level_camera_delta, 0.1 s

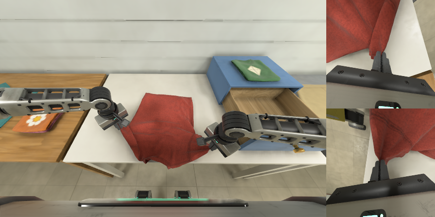R 214 474 162, 6 100 4, -46 0 89, 2. L -211 464 258, -4 100 6, -75 1 -67, 3. Base. Head 0 52. Camera 1327, 0 78 62, 100 0 0

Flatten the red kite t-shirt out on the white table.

R502500495499502500499 L495504496500496500499 B500500500
